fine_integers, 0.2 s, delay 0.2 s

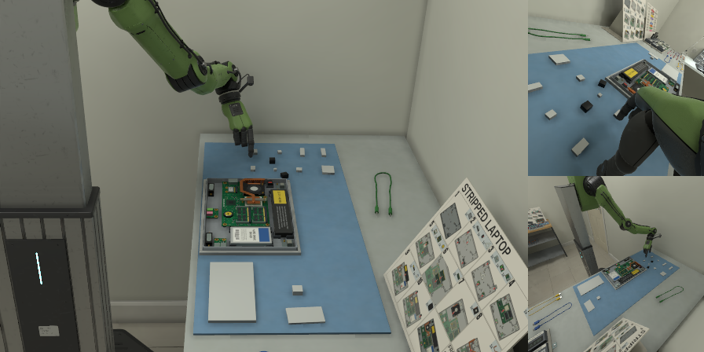R 372 -486 46, 4 -12 -99, -96 -29 0, 51, tips 15 1 124, 15 91 125, 6 43 74, -10 40 66. Base. Camera -1437 -406 978, 87 -7 -49, -6 -100 4
37168,-48628,4623,24593,-18322,1504,5141,1487,73,12413,1503,9086,12460,643,4341,7449,-989,3978,6555,0,0,0

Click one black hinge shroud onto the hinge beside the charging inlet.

35705,-53098,4368,28640,-12520,1212,2625,1605,1825,10618,1634,7243,10768,569,4317,7438,-988,3993,6523,0,0,2
